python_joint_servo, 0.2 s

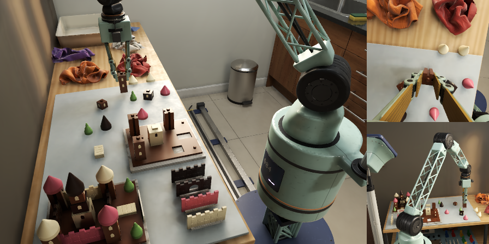R joints 43 37 100 0 43 48, 599 -535 893, 0 0 -100, -100 2 0, 32. Torso joints 22. Base. Camera 645 598 1454, -22 -77 -60, -96 28 0
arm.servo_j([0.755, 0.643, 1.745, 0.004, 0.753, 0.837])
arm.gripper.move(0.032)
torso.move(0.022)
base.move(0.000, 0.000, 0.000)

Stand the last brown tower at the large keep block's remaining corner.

arm.servo_j([0.732, 0.576, 1.792, 0.004, 0.772, 0.785])
arm.gripper.move(0.029)
